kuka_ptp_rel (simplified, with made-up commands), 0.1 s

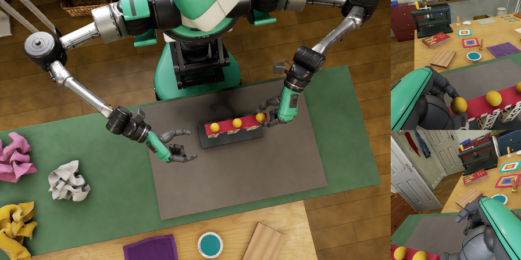R joints 126 78 -100 120 -62 29 -128, 531 -119 1038, -3 89 -45, 100 4 1, 38, tips 15 10 125, 15 83 126, 7 43 74, -10 40 66, -21 39 60. L joints 122 73 -82 129 -93 60 -106, 489 116 1023, 3 -55 -84, -100 -1 -3, 11, tips 16 -27 124, 16 -62 125, 7 -45 62, -10 -43 56, -22 -42 51. Torso joints 140. Base. Camera 602 -119 1865, -13 3 -99, 19 98 0

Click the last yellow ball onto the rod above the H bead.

L: PTP_REL {A1 -0.13, A2 -0.04, A3 -0.07, A4 -0.02, A5 -0.17, A6 -0.13, A7 0.01}
L: GRIP(0.0)
